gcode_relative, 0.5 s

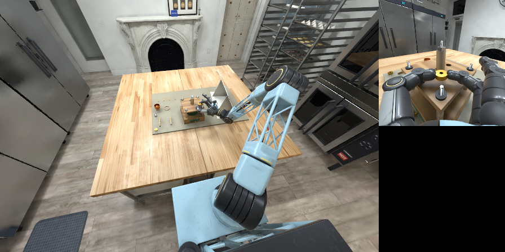R 801 -72 1086, 72 70 1, 70 -72 0, 21, tips 0 -25 157, 30 95 176, 0 20 160, -30 96 176. Base. Camera 14 186 1792, 62 -14 -77, -22 -98 0

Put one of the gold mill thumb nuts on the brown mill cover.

G91 G1 X0.2 Y-0.3 Z-11.2 A0.0 B0.0 C0.0 S6.4
M100 (thumb) 0.0 -0.7 0.9
M100 (middle) 0.0 -1.2 -0.8
